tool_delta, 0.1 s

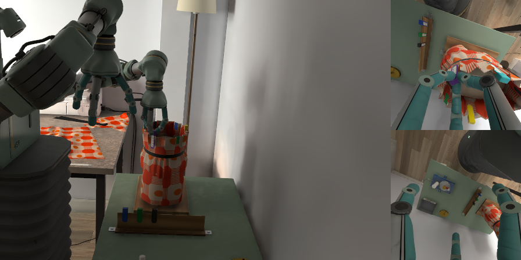R -207 274 978, 0 100 0, 2 0 100, 142, tips 0 -82 147, 71 41 147, -71 41 147. L -115 456 1415, 2 100 -2, -78 3 63, 6, tips 0 10 144, 10 -4 145, -11 -5 145. Base. Camera 751, 2 30 95, 100 -8 0

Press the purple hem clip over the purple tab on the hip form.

R501500500500500500500 L501499498500500500501t500488493i483509489m517509489 B500500500
